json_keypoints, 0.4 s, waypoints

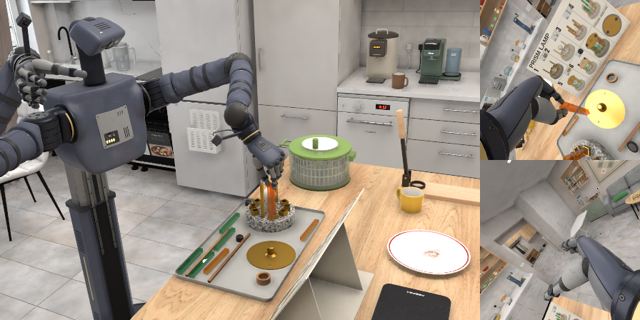R 518 -381 647, 95 29 -13, 30 -95 5, 96, tips 15 -12 123, 21 106 124, 4 106 125, -13 107 122, -28 104 102. L 647 128 236, 5 19 -98, -99 16 -1, 2, tips 15 -35 124, 16 -59 126, 7 -45 63, -10 -43 56, -22 -42 51. Camera 1409 -892 866, -60 70 -40, 77 63 -6
{"right": {"points": [404.0, -415.9, 662.7, 500.2, -325.5, 644.1, 535.1, -436.0, 649.4], "thumb": [14.9, -12.0, 123.1], "index": [21.1, 105.6, 124.2], "middle": [3.9, 106.3, 125.3], "ring": [-12.5, 106.7, 121.6], "little": [-28.2, 104.4, 102.2]}, "left": {"points": [641.9, 105.3, 354.0, 636.3, 129.4, 236.0, 658.2, 125.8, 236.4], "thumb": [15.1, -34.7, 124.5], "index": [15.7, -59.2, 126.3], "middle": [6.9, -44.6, 63.2], "ring": [-10.0, -43.2, 56.3], "little": [-22.0, -41.8, 51.3]}}

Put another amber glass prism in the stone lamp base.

{"right": {"points": [403.6, -415.9, 662.7, 499.8, -325.5, 644.1, 534.7, -436.0, 649.5]}, "left": {"points": [634.9, 185.9, 347.8, 620.9, 201.8, 229.3, 639.8, 208.2, 229.6], "thumb": [17.0, -49.0, 120.0], "index": [18.2, -45.0, 121.6], "middle": [6.9, -44.5, 63.0], "ring": [-10.1, -43.2, 56.2], "little": [-21.5, -41.7, 51.7]}}
